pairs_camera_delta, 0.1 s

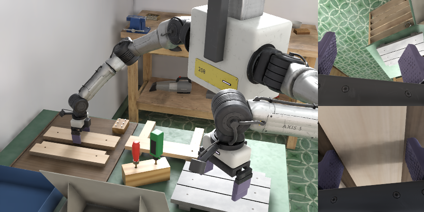R -371 138 1866, -1 87 50, 24 -48 84, 94. L 139 162 861, -2 87 50, -60 -41 69, 94. Base. Camera 1088, 2 -87 -50

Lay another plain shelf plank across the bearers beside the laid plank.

R: position x=+0 y=+9 z=+5 rotation rx=+0.1 ry=+0.0 rz=+0.1 | L: position x=+0 y=+0 z=+0 | base forward=+0 left=+0 turn_left=+0.0
